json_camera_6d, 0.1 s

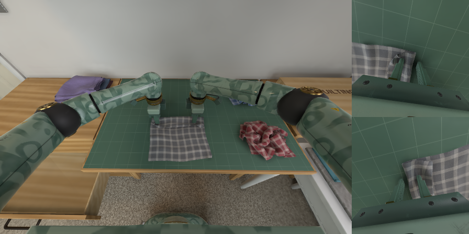R 89 1 646, -1 62 79, -1 79 -62, 33. L -89 5 643, 0 62 78, 1 -78 62, 33. Base. Head 0 52. Camera 1322, 0 -62 -78
{"right": {"position": [0.089, 0.001, 0.646], "rotation": [1.000, 0.011, 0.002, -0.007, 0.785, -0.619], "gripper": 0.033}, "left": {"position": [-0.089, 0.005, 0.643], "rotation": [-1.000, -0.008, 0.009, 0.012, -0.785, 0.620], "gripper": 0.033}, "base": [0.000, 0.000, 0.000], "head": [0.002, 0.901]}

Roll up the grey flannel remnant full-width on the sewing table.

{"right": {"position": [0.089, 0.003, 0.645], "rotation": [1.000, 0.011, 0.002, -0.007, 0.786, -0.619], "gripper": 0.027}, "left": {"position": [-0.089, 0.007, 0.643], "rotation": [-1.000, -0.008, 0.009, 0.012, -0.784, 0.620], "gripper": 0.027}, "base": [0.000, 0.000, 0.000], "head": [0.002, 0.902]}
